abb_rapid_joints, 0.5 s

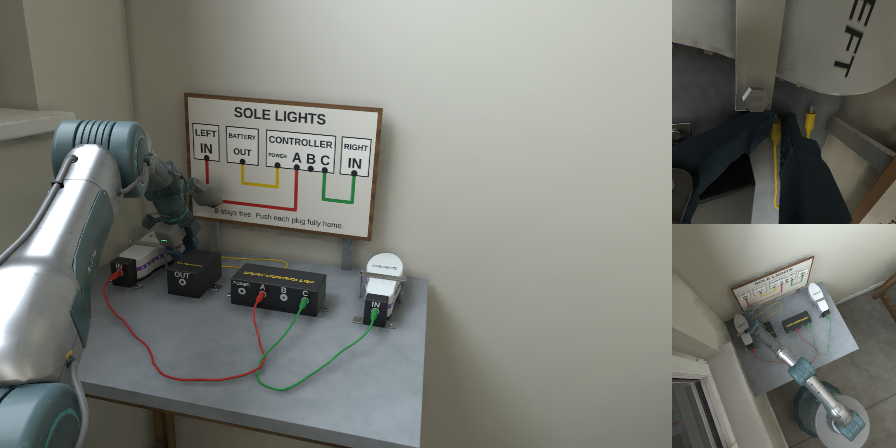R joints -15 62 53 -17 43 128, 845 167 16, 42 -9 -90, 88 -19 43, 13. Torso joints 133. Base. Camera -212 -285 521, 94 9 -34, 12 -99 6
MoveAbsJ [-15.0,61.6,53.5,-17.0,43.1,127.7], vmax, fine, tool0;
g_MoveTo 13.2;
Set_torso [132.6];
Set_base [0.0,0.0,0.0];

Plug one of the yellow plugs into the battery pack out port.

MoveAbsJ [-15.2,63.2,50.6,-15.1,47.6,128.6], vmax, fine, tool0;
